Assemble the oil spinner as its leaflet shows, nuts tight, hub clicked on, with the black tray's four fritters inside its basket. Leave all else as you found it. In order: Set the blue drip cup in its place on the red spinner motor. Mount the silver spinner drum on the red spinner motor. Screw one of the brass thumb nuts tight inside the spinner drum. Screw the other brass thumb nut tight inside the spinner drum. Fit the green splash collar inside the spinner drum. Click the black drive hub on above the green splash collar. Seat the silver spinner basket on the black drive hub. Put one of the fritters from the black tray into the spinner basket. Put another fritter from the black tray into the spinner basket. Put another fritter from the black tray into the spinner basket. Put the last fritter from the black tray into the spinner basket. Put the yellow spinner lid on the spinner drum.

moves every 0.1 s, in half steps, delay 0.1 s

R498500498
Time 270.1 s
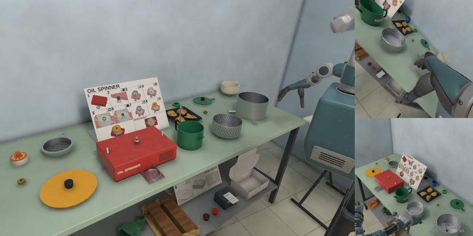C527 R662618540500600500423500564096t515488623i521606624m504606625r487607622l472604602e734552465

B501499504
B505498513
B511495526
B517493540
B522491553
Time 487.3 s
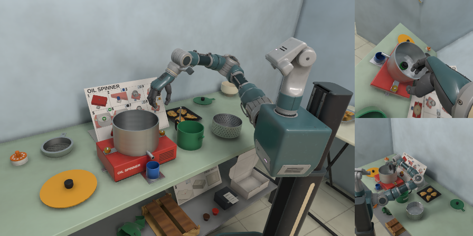C527 R492610497500600503414501449044t515517625i524577626m506577626r490541566l478539559e576578557

R523502521508492498500e524496505
R527504523508492498500e526498505
R529504525508492498500e530500507
R531506525506492498500e534500507
R533506525504490498500e536502506
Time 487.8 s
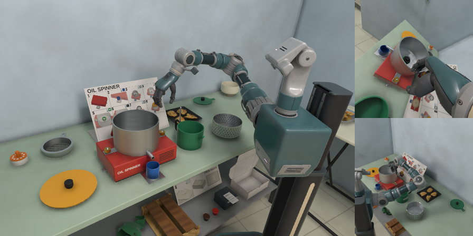C527 R498611503501600509417506444044t515517625i524577626m506577626r490541566l478539559e583577558

R535508524504488498500e536508508
R535510524504488496500e536508508
R535512522502488496500e534510507
R537512518500488496500e536512506
R537512516500488498500e536518508
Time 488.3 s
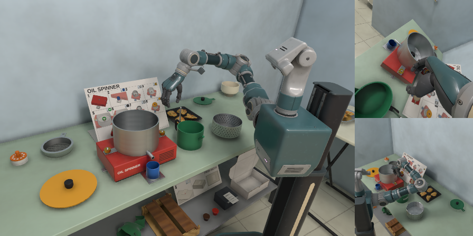C527 R506613510502599512423509436044t515517625i524577626m506577626r490541566l478539559e592578560

R535514513500486498500e534518509
R532514509498486498500e530518507
R532516507496486498500e528524507
R530514503494486498500e526526507
R528514501494484498500e522522505
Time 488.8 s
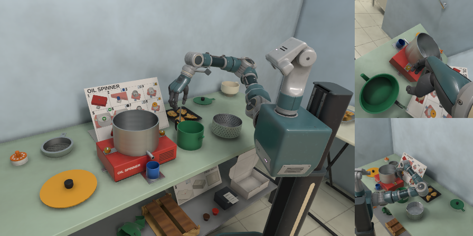C527 R514617514502599510431509428044t515517625i524577626m506577626r490541566l478539559e600582562

R526514497494486500500e522524505
R524514495494486500500e518526505
R522512493494486500500e512522503
R518510493496488500500e510514502
R516510493496490500500e512514501
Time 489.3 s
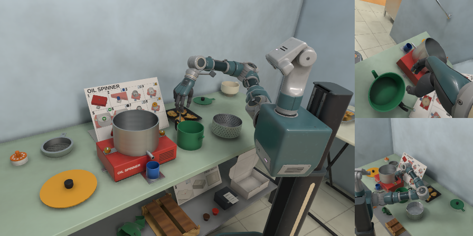C527 R521621513501600504441504419044t515517625i524577626m506577626r490541566l478539559e605588563

R514508493496490500500e508514502
R512506493496492502500e508516502
R508504494496494502500
R506502494498496500500
R504500496
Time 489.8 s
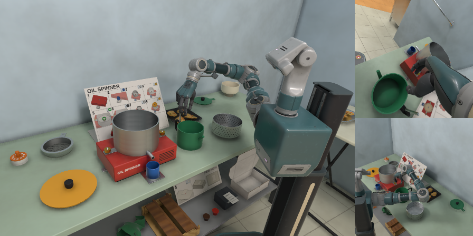C527 R523623512500600501448500415044t515517625i524577626m506577626r490541566l478539559e607592563

R504500496500498500500
R502500498
hold
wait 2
R502498498
hold
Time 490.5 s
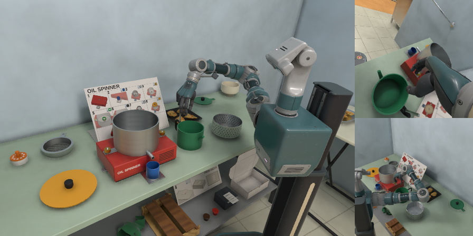C527 R524623512500600500449500414044t515517625i524577626m506577626r490541566l478539559e607592563

Rt500497501i500504501m500502500r500499501
Rt500488501i499513501m500509500r500497512l501499504
Rt500478500i498523500m499519501r498511541l501501526
Rt500475498i497523498m498524500r496546554l497524546
Rt501481497i498514498m498521499r496565542l492559540
Ri499507498r499555516l492562518
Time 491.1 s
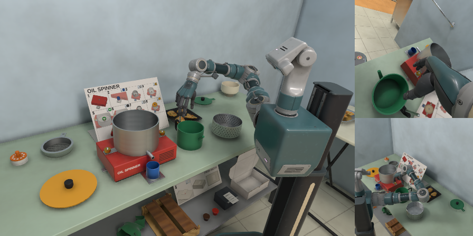C527 R524623512500600500449500414091t515494625i522601626m505598627r487563617l478547598e607592563

Rl497539498
Rt500499500r501510498l500515494
Rl500507496
B500500498
B501501490
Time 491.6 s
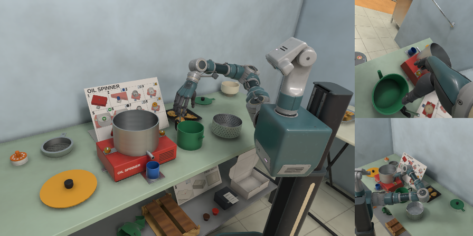C527 R524623512500600500449500414096t515488623i521605624m504606625r487606622l472603603e607592563

Rl500502499 B501503478
B502505464
B503507452
B504508441
B504509433
